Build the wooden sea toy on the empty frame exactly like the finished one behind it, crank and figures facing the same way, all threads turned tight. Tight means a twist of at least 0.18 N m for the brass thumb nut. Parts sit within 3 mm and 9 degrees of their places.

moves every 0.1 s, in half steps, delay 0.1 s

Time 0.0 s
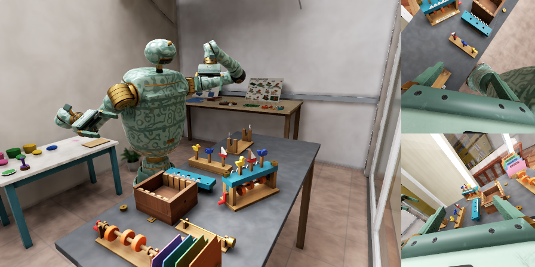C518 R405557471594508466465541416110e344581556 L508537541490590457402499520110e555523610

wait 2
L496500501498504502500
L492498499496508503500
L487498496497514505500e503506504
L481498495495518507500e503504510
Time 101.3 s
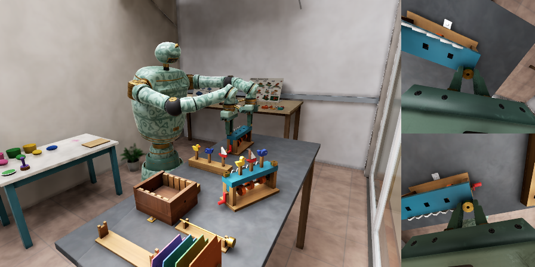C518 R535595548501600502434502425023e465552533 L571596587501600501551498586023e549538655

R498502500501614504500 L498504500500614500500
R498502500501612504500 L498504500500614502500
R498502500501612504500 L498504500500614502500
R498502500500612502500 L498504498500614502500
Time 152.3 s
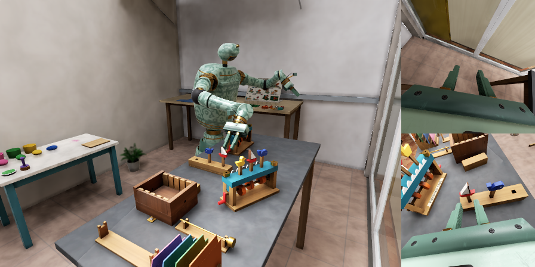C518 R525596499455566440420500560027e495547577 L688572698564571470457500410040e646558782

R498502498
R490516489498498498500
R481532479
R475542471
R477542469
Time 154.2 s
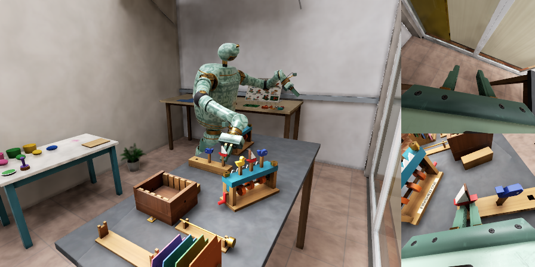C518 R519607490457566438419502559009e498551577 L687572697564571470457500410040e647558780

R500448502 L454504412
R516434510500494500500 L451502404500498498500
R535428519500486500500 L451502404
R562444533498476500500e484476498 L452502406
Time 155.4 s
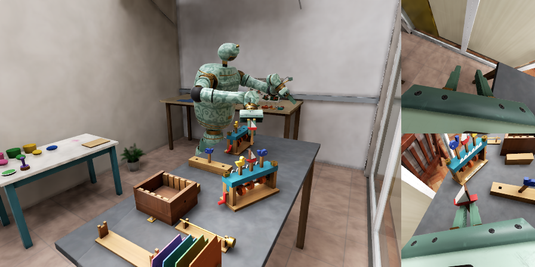C518 R558583511493565425401501510009e494543576 L658575637566570473462500408034e644562718

R595480553500464500500e528494496 L472502450
R595480555500462500500 L486500476
R595480557500462500500 L495500493
R595478557502462500500
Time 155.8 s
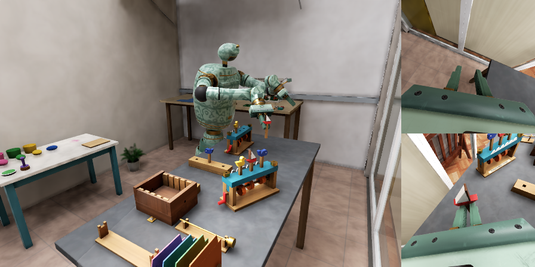C518 R579580522512565425401500484009e500543576 L654575628566570472462500408031e638561707

R595478557502464500500
R595480557500464500500
R593480557500464500500
R591480555500464500500
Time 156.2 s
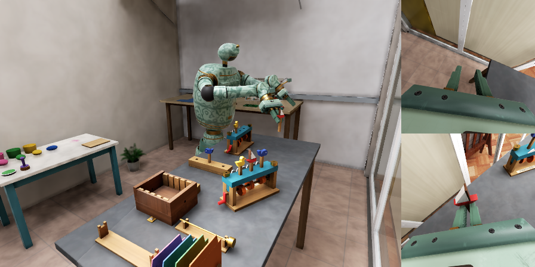C518 R599576533531566431409500459009e509543575 L653575628566570472461500408031e638561707

R587480554500464500500e547494505
R572484546500470500500e537490505
R549488533500480500500
R525494519500490498500
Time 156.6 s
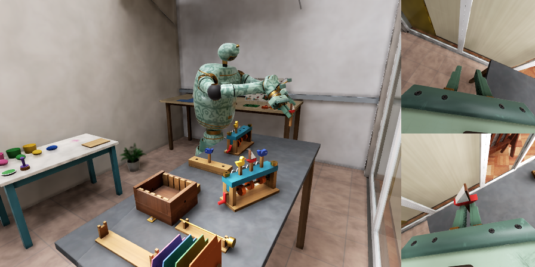C518 R614572542544566439419499441009e518542576 L654575628566570472461500408031e638560708

R509496507500496498500 L500498500
hold
hold
hold
B499496499
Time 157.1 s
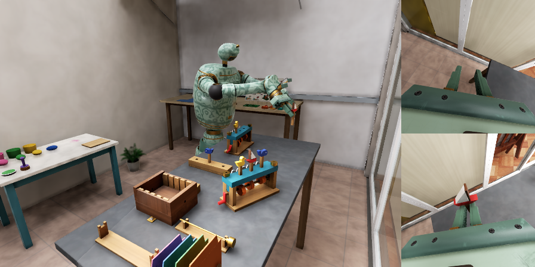C518 R618572544548565441422500437009e520542576 L654575628566570472461500408031e638560708

B498489498
B496481496
R495500497 B494473494
B492466492
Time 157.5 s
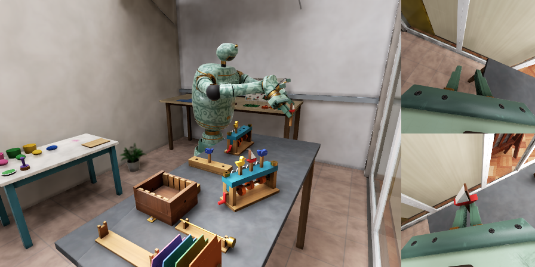C518 R612572540547566441422500438009e516542574 L649576623566570471461500408031e635560704

B491460492
B489455491
B488451489
B488448488
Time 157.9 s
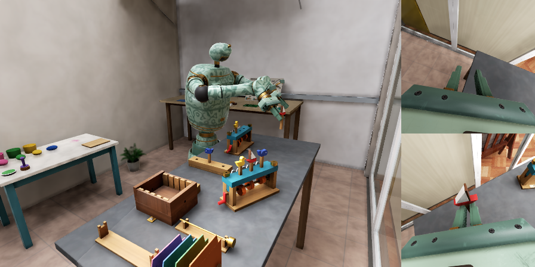C518 R594572526545566440420500440009e500542563 L633576609565570470458500409031e622560691

B488446488
B487444488
B487446488
B488448489
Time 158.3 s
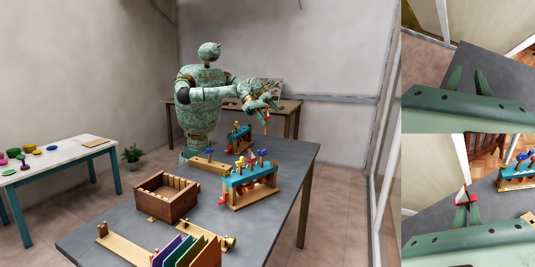C518 R573572510544566438418500442009e477542549 L614576592564570468456500410031e604560672

B489451489
B489454490
B491460491
B492466493
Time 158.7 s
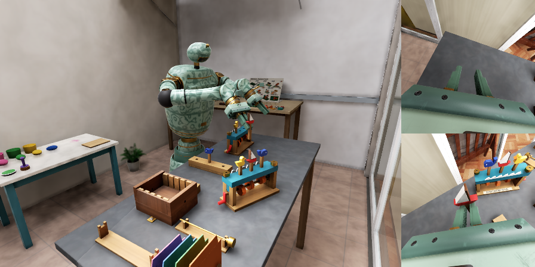C518 R548572493542566437417500445009e456542537 L592576573563570466452500412031e586560656

B494472494
B495480496
B497488497
B499494499
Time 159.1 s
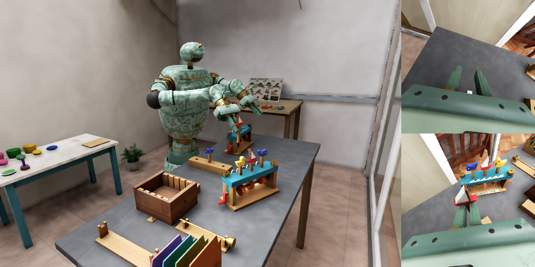C518 R536572486541566436416500446009e443542530 L581575565563570465451500413031e576560647

B500494499
B499488497
B498478495
B497469493
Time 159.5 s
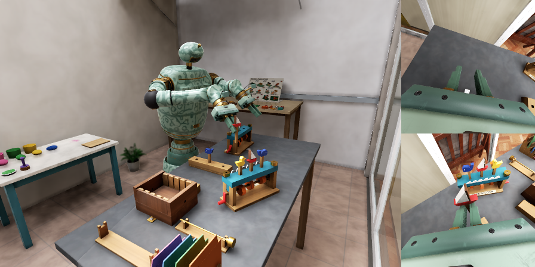C518 R532572483540565436415499447009e440542528 L578576562562570464451499413031e573560644

B496462492
B495456490
B494451489
B494447488
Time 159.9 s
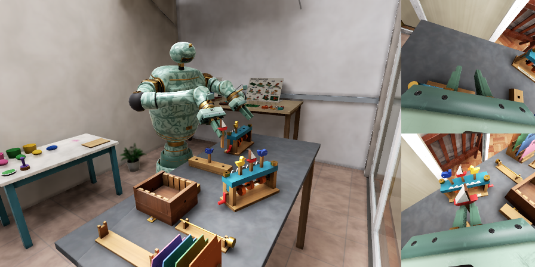C518 R515572470538565435414500449009e425542518 L563576548561570463448500414031e561560631

B494444488
B494442487
B493442487
B493443487
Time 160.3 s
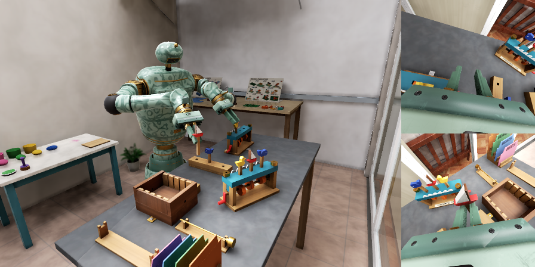C518 R489572453536566434412500452009e402542504 L540576529560570460445500416031e542560613

B494445488
B495448488
B495454489
B495460491
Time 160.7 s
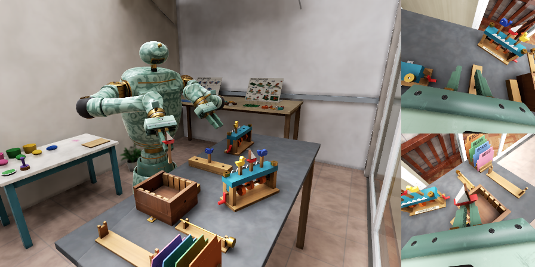C518 R465572437534566432411500455009e379542492 L518575511558570458442500418031e522560595

B496467493
B498474494
B499483496
B499491498
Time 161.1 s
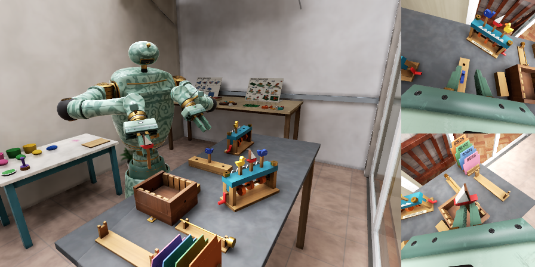C518 R450572429532565432410500457009e364542484 L505575502558570457441500420031e510560584

hold
hold
hold
hold
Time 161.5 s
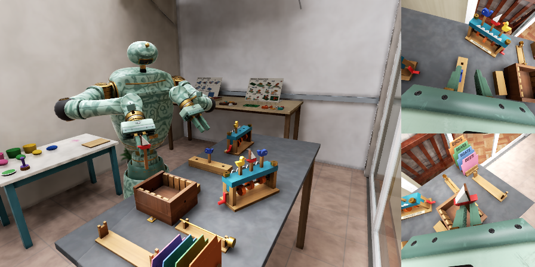C518 R449572428532565432410500457009e362542483 L504575501558570457441500420031e508560582

hold
hold
L505520507500498500500
L512542510500498498500
L514550512502496498500
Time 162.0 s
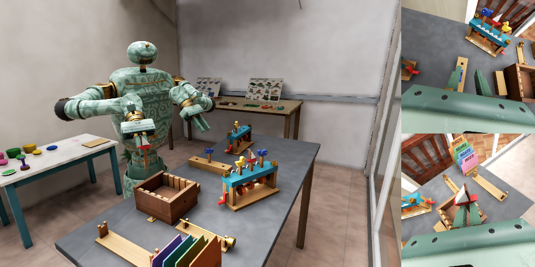C518 R449572428532565432410500457009e362542483 L504577502558570457441500419031e508561583

L512544510
L505524507500498498500
L501508504
hold
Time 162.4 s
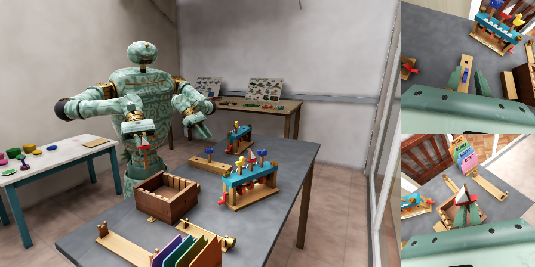C518 R449572428532565432410500457009e362542483 L507586504559569459442501418031e509565586

hold
L502522498
L505544495
L507556495
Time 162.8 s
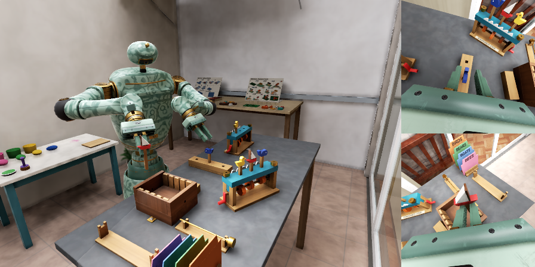C518 R449572428532565432410500457009e362542483 L507589503560569459442501418031e509566586

L508554497
L506550497
L506542499
L502524500
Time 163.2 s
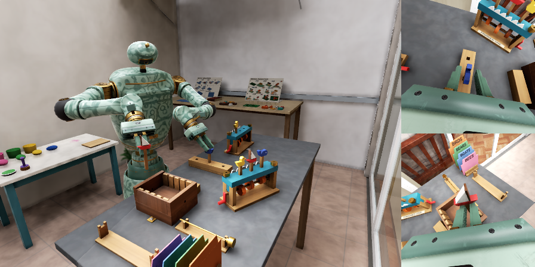C518 R449572428532565432410500457009e362542483 L508600502560569459442501418031e508569588

hold
hold
L500498500500500500469
hold
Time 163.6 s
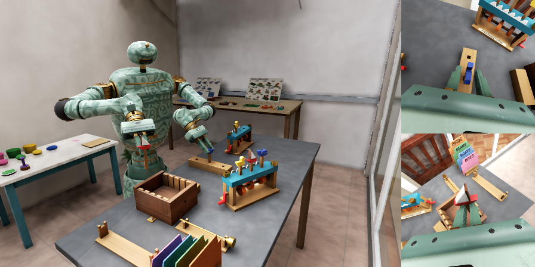C518 R449572428532565432410500457009e362542483 L508602502560569459442501418031e508570588

hold
L498498502
hold
hold
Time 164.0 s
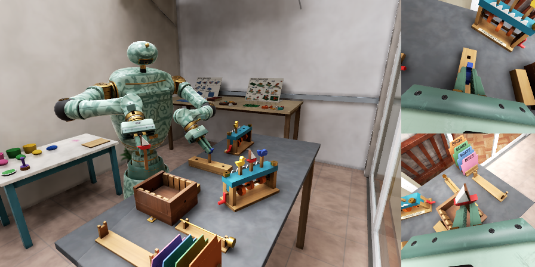C518 R449572428532565432410500457009e362542483 L508602502560569459442501418011e508570588

hold
R519494521500492500500 L500482500
R541490546500482500500 L500466500
R561484570500472500500 L498454502
R571482580500468500500 L500448502500502500500
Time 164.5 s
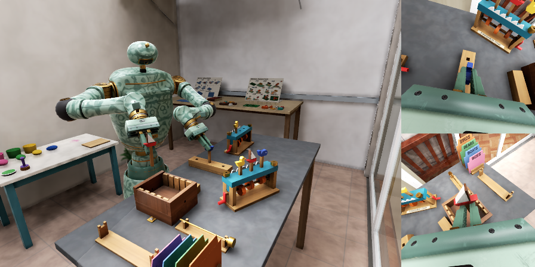C518 R454571434538566435413500450009e363542483 L509598502560569459442501418011e508569588

R577482585500466500500 L510430500500508500500
R580482589500464500500 L526420500500514500500
R580480591500462500500 L545428503500524500500
R578480589502464500500 L559444503500532500500
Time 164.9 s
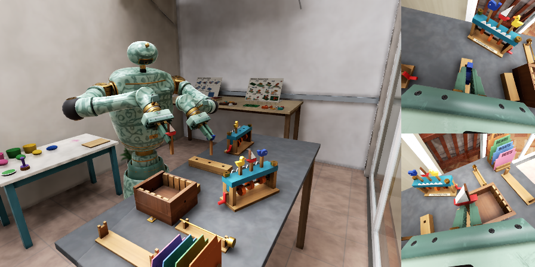C518 R471567452552565446429499430009e370541483 L512583502557569455437501423011e512564588

R576482590502464500500 L565454504498536502500
R576482590500464500500 L567456504498538502500
R576480588500464498500 L565454504498538500500
R571482584500466498500e554488512 L561456503498536500500
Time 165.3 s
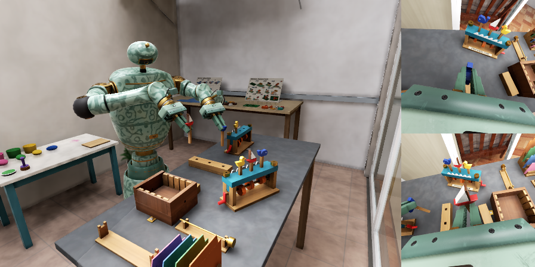C518 R487563470564566461449499414009e380540484 L526574503542570442419501441011e523558598

R557486570500472500500 L549464503498528500500
R542488552500480500500 L535474503498520500500
R520494527 L517486504
R505496509 L504494501500504500500
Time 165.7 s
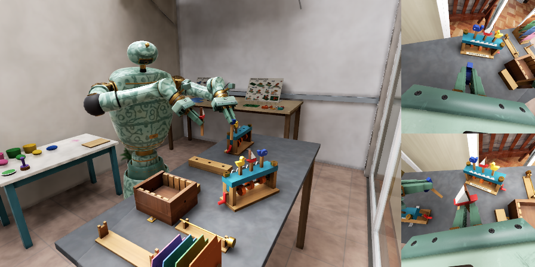C518 R499561483570566473465499406009e390538486 L535568503531569435410500457011e528554605

R498498500500498500500
hold
hold
hold
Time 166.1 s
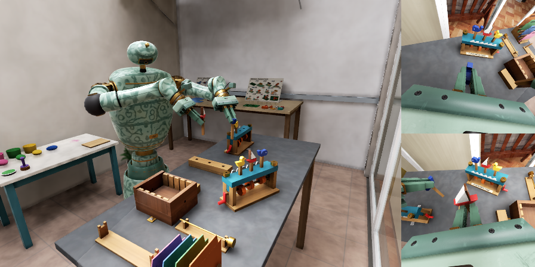C518 R499561483571566474466499406009e391538486 L535568503530570435409500458011e528553606

B499503499
B498507496
B497513494
B496518491
B495523489
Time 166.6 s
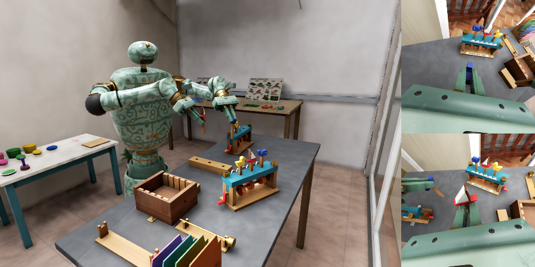C518 R499561484570566473465499406009e391538489 L536568504530570435409500459011e529553607

B494528486
B493533484
B492537482
B491542480
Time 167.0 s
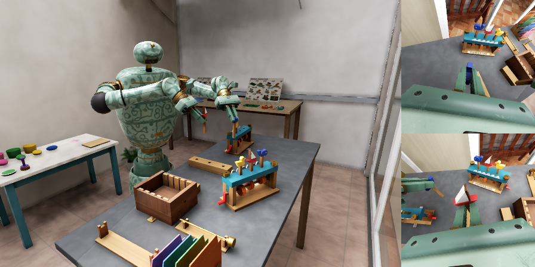C518 R501561490569566471462499408009e393538498 L538568508527570434407500462011e536553611

B490546478
B489550475
B489553474
B488556473
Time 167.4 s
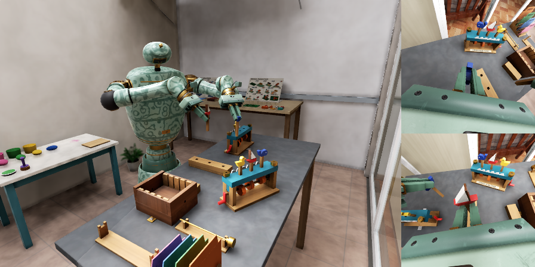C518 R504561497568566467457499410009e397538514 L542568514523570432406500467011e547553617

B488558472
B487560471
B487562470
B487564469
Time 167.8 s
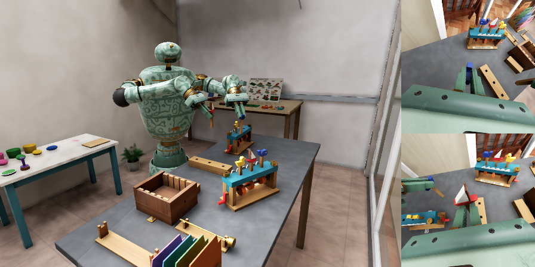C518 R510561509564566461449499414009e404538533 L549568522517570430403500476011e562553624

B487564469
B487564469
B487564469
B487563470
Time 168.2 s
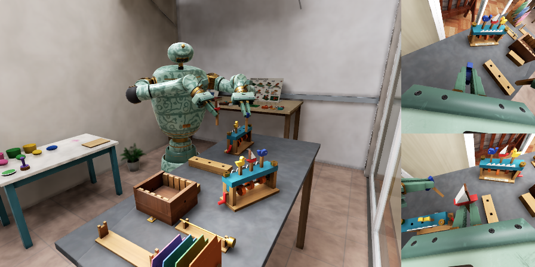C518 R517561521561566455441499419009e414538554 L557568530511570429401500485011e579554630

B487562470
B487560471
B488558472
B488556473
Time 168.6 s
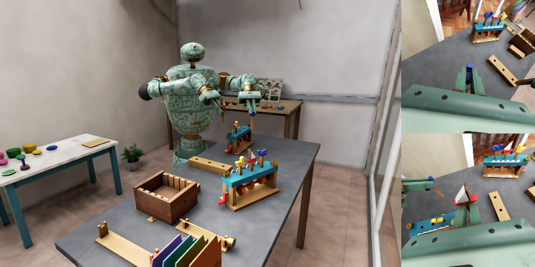C518 R525561531556566450434499425009e424538573 L566568537505570428400500493011e596553635

B489553474
B489550476
B490546478
B491542480
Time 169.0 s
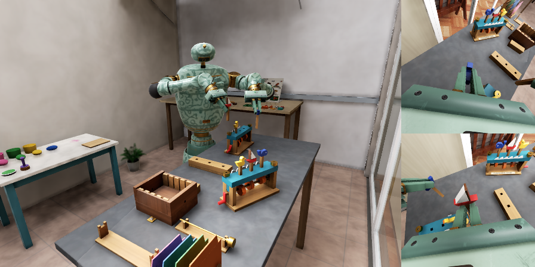C518 R532561540553566446429499430009e435538589 L573568542499570428400500501011e611553638

B492538481
B493533484
B494528486
B495523489
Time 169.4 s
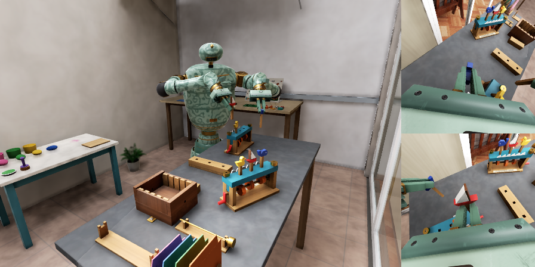C518 R538561545549566443425499434009e444538600 L579568546495570428400500506011e622554639

B496518491
B497513494
B498507496
hold
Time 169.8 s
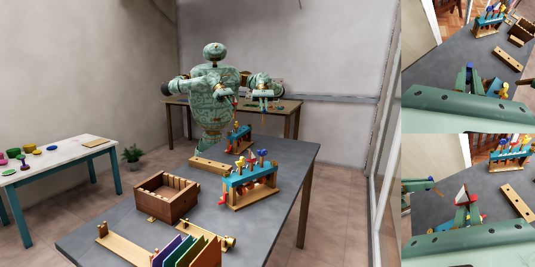C518 R541561548548566442423499436009e448538605 L582568547493570428400500509011e627554639

hold
hold
hold
R503478508500496500500
